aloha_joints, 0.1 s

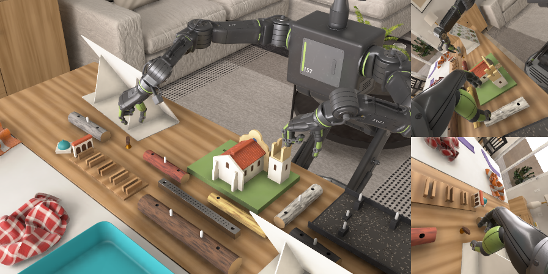R joints 98 35 -100 58 61 -80 58, 675 -377 882, -17 -18 -97, 81 -59 -3, 22, tips 15 21 124, 15 73 126, 6 43 75, -10 40 67, -21 39 60. L joints 87 46 -62 82 113 -90 -50, 523 198 974, 1 -1 -100, 0 100 -1, 67, tips 15 -6 124, 23 -88 125, 7 -88 125, -10 -40 65, -21 -39 60. Torso joints 303. Base. Camera 1523 765 1789, -60 -56 -57, -69 73 0
[1.519, 0.804, -1.090, 1.424, 1.974, -1.576, -0.877, 0.70, 0.015, -0.006, 0.124, 0.023, -0.088, 0.125, 0.007, -0.088, 0.125, -0.010, -0.040, 0.065, -0.021, -0.039, 0.060, 1.710, 0.610, -1.752, 1.013, 1.062, -1.396, 1.013, 0.23, 0.015, 0.021, 0.124, 0.015, 0.073, 0.126, 0.006, 0.043, 0.075, -0.010, 0.040, 0.067, -0.021, 0.039, 0.060, 0.303, 0.000, 0.000, 0.000]

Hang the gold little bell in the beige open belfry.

[1.537, 0.800, -1.078, 1.307, 1.973, -1.647, -0.965, 0.70, 0.015, -0.005, 0.124, 0.023, -0.087, 0.125, 0.007, -0.089, 0.125, -0.010, -0.040, 0.066, -0.021, -0.039, 0.059, 1.643, 0.560, -1.765, 0.866, 1.024, -1.356, 1.023, 0.24, 0.015, 0.021, 0.124, 0.015, 0.073, 0.126, 0.007, 0.043, 0.075, -0.010, 0.040, 0.067, -0.021, 0.039, 0.060, 0.303, 0.000, 0.000, 0.000]
